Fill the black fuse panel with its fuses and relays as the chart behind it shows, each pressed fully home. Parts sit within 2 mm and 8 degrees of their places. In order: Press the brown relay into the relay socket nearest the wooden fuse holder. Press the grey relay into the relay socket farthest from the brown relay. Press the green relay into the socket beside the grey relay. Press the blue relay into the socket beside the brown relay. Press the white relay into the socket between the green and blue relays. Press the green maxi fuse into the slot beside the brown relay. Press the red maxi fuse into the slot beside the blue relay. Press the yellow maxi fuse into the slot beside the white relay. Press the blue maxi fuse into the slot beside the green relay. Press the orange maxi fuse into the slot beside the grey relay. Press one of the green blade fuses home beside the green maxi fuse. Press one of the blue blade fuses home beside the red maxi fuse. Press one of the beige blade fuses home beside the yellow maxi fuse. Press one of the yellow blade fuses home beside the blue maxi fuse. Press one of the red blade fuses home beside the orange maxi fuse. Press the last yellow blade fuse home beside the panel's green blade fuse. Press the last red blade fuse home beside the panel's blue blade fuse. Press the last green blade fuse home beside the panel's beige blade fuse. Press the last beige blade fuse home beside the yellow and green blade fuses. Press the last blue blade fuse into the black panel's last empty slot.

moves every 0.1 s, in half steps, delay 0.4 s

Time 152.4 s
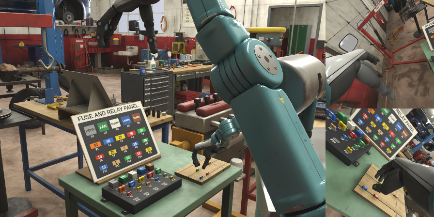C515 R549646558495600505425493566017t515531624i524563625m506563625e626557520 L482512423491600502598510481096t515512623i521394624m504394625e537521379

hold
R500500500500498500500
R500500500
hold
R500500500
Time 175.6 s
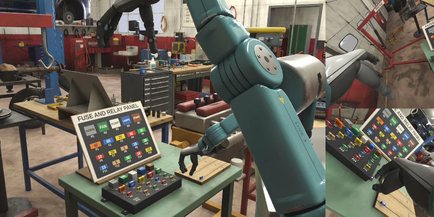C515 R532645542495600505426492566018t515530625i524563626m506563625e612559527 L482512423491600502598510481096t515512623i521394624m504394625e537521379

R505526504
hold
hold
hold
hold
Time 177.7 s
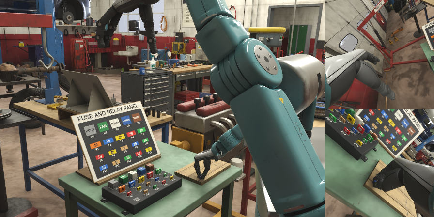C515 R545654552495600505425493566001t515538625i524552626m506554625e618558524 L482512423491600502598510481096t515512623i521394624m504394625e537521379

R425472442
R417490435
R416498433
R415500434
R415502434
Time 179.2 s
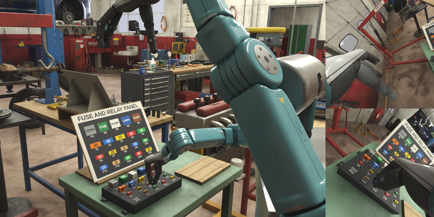C515 R491641510495600505425493566000t514538625i524551626m506556626e578601531 L482512423491600502598510481096t515512623i521394624m504394625e537521379

R492520493
hold
hold
hold
R500500500500512500500
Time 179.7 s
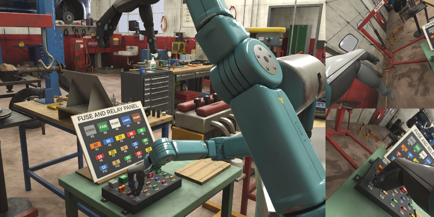C515 R478647499495600505425493566000t514538625i524551626m507555626e560613521 L482512423491600502598510481096t515512623i521394624m504394625e537521379

R499498498500524500500
R499500498500518500500
R500504500
R501510502
R501514502
hold
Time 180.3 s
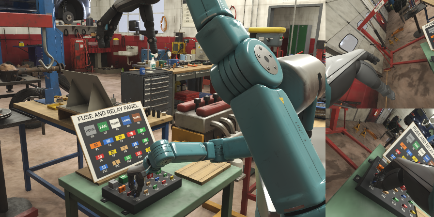C515 R478647499495600505431493572000t514538625i524551626m507555626e558614520 L482512423491600502598510481096t515512623i521394624m504394625e537521379

hold
hold
R501514502t504523491i498494497m499492496
R501520502t505525489i498493496m499492495
R503524500t505524490
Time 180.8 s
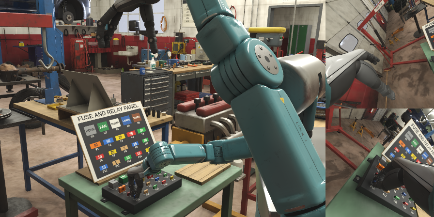C515 R478648499495600506433493573000t515538625i524552626m507554625e557615519 L482511423491600502598510481096t515512623i521394624m504394625e537521379

R501526502i498491495m499491495
Rt504521491i497489495m499489494
R501522502t502520491i497488495m499489495
hold
hold
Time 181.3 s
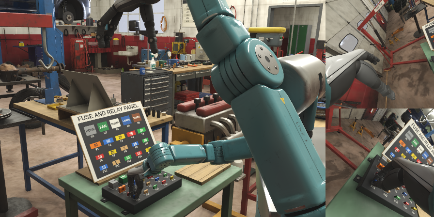C515 R478649499495600506433492573000t515541624i524554626m507556625e558615519 L482511423491600502598510481096t515512623i521394624m504394625e536521379

R503512500
R502504499
R502504499
hold
R502506499
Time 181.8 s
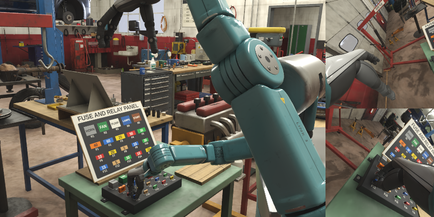C515 R478649499494600506433492573000t515541624i524554626m507556625e558615519 L482511423491600502598510481096t515512623i521394624m504394625e536521379

R500508497
hold
R502508499
hold
hold
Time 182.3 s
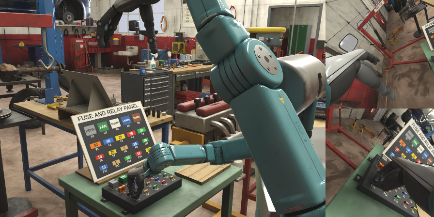C515 R479649499495600506433492574000t515541624i524554626m507556625e558615519 L482511423491600502598510481096t515512623i521394624m504394625e537521379

hold
R502508496
R502514496
R503520498
R503522498499500498500
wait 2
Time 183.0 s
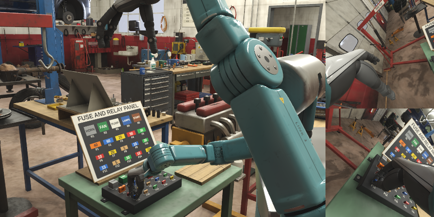C515 R479649499495600506433492574000t515541624i524554626m507556625e558615519 L482511423491600502598510481096t515512623i521394624m504394625e537521379

R500510500t501510497i498494498m499495498
R498504501t501500500i500499500m500499500
R498500501t500499500i500501500m500501500
R500496500t500499500i500502500m500502500
R500480500t500499500i500503500m500502500
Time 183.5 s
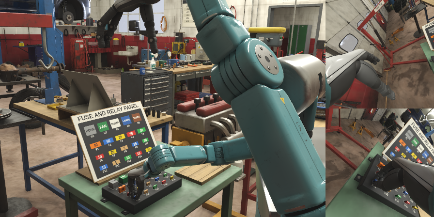C515 R479650499494600506433492574000t515541624i524554626m507556625e558616519 L482511423491600502598510481096t515512623i521394624m504394625e536521379

R500460500t500498500i500503500m500503500
R500434500t500495500i500506500m500504500e483472508
R500414500t500497500i500502500m499500500e478464507
R500400500t500493500i500506499m500505500e472460503
R502394499500498500500t501489500i500510499m500510500e470456503
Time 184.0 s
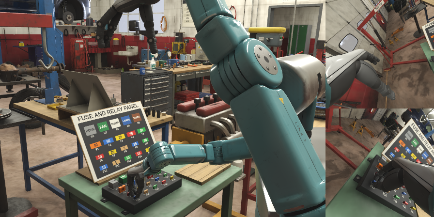C515 R479645499495600505433493574006t515538624i524558626m507559625e557614519 L482512423491600502598510481096t515512623i521394624m504394625e537521379

R504392499t501486500i499513500m500513500e473438508
R504394499502496499500e478420514
R506394501502496499500t500494500e487410515
R507394500500494500500i500502500e493408513
R510394500500492500500e500408510
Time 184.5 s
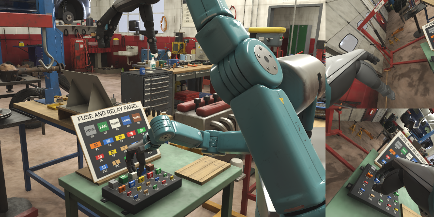C515 R479623499495600505432493573025t515528624i524567625m507568625e552606521 L482512423491600502598510481096t515512623i521394624m504394625e537521379

R513394500500490500500e508410507
R517396499500488500500e518414507
R526400498501482502500e530420510
R546418498502468503500e557442519
R564440499502454506500e579472530
